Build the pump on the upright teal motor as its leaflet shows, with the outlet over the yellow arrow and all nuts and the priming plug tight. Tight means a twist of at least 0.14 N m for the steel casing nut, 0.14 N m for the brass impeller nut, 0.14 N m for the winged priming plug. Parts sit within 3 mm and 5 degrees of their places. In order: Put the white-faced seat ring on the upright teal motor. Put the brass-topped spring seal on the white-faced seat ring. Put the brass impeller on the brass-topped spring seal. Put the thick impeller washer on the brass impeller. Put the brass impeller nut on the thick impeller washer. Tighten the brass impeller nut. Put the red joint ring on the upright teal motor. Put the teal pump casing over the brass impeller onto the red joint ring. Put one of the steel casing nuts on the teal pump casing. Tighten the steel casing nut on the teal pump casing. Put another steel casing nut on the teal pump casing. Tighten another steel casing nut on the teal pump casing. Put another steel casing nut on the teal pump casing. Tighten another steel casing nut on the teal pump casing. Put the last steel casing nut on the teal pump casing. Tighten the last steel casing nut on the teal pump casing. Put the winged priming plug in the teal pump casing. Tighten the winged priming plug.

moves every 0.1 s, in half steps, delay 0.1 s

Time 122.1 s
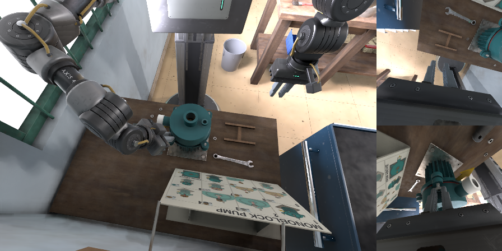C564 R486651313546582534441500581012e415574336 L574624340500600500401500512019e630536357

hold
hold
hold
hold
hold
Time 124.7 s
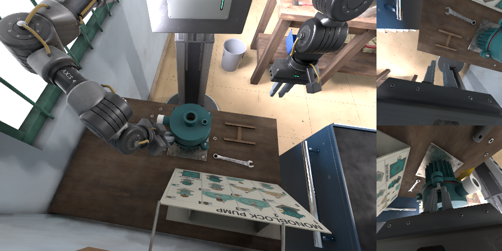C564 R486651313546582534441500581012e415574336 L575624340500600500401500512019e630536357

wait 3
R498504502
hold
R500504498
hold
R498504498
R496504500
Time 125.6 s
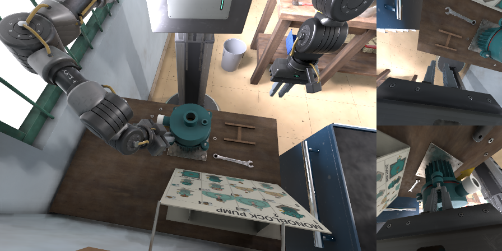C564 R486651313546582534441500581012e415574335 L574624340500600500401500512019e630536357

hold
R498504502
R498504504
hold
R498504504
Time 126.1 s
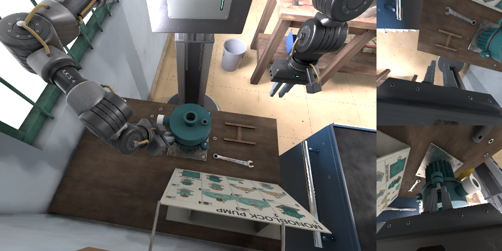C564 R486651313546582534441500581012e415574336 L575624340500600500401500512019e630536357

R502504504
R504504504
R506504502
hold
R504504498
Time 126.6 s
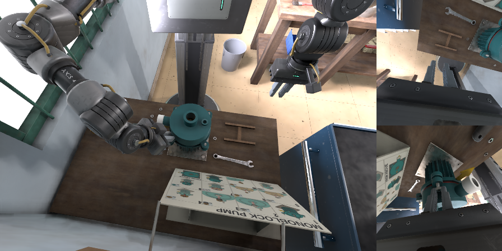C564 R486651313546582534441500581012e415574336 L574624340500600500401500512019e630536357

R504504496
R502504494
R498504496
R496504496
R494504496
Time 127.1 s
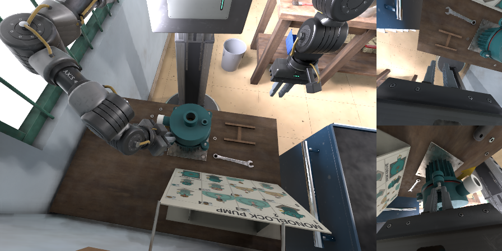C564 R487651312546582534441500581012e416574335 L575624340500600500401500512019e630536357

R492504496
R492504500
R492504502
hold
R494504502
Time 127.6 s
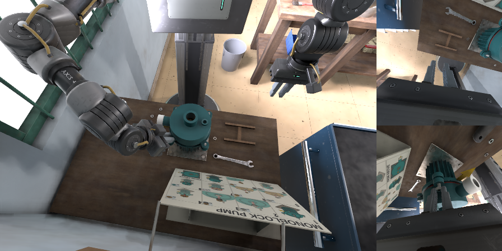C564 R486651312546582534441500581012e415574336 L575624340500600500401500511019e630536357

R496504506
hold
R502500502
R500500500
R500502500
